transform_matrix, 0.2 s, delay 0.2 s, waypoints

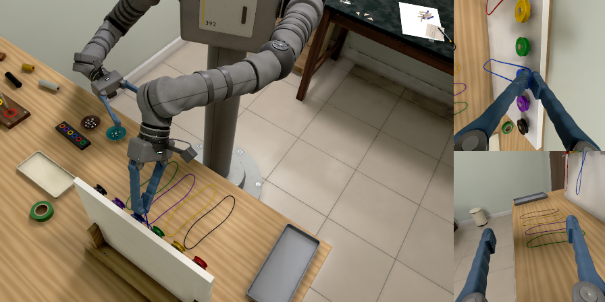R 407 -222 170, 53 83 -14, 84 -54 -1, 124. L 799 -62 309, 62 -5 -78, 68 -47 57, 0. Camera 1189 148 1093, -60 -5 -80, -18 98 8
right matrix: 0.084 0.842 0.533 0.407 0.113 -0.539 0.834 -0.222 0.990 -0.010 -0.140 0.170; gripper: 0.124
left matrix: 0.397 0.677 0.620 0.799 0.882 -0.469 -0.052 -0.062 0.255 0.567 -0.783 0.309; gripper: 0.000

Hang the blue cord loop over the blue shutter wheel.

right matrix: 0.084 0.842 0.533 0.407 0.112 -0.539 0.835 -0.222 0.990 -0.010 -0.140 0.170
left matrix: 0.402 0.681 0.612 0.805 0.879 -0.475 -0.049 -0.067 0.258 0.557 -0.789 0.308
